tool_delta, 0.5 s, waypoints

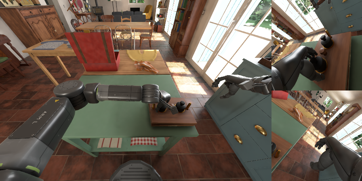R 443 345 338, -1 98 21, -1 -21 98, 57, tips 15 11 124, 24 82 125, 7 82 125, -10 40 66, -21 39 60. L 157 450 317, 7 99 7, -72 10 -69, 77, tips 15 -1 124, 21 -92 125, 4 -93 125, -12 -93 122, -28 -94 107. Base. Head 0 40. Camera 529, 0 71 70, 100 0 0

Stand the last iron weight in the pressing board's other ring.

R500500500500500500501t500501500i500500500m500500500r500500500l500500500 L495501457501500498499t500501500i500499500m500499500r500500500l500501500 B500500500
